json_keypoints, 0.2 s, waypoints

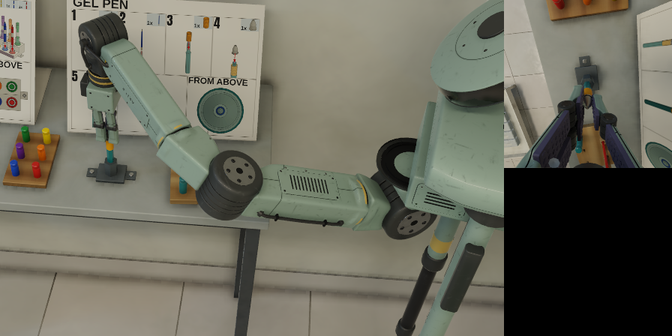R 821 -13 129, 1 0 -100, 8 -100 0, 10. Camera 313 1101 1341, 12 -67 -73, -96 -26 7
{"arm": {"points": [819.5, -12.4, 248.7, 819.4, 2.4, 128.7, 822.0, -27.9, 128.8]}}

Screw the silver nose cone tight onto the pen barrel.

{"arm": {"points": [821.5, -12.4, 239.7, 821.1, -2.7, 119.7, 822.6, -23.0, 119.8]}}
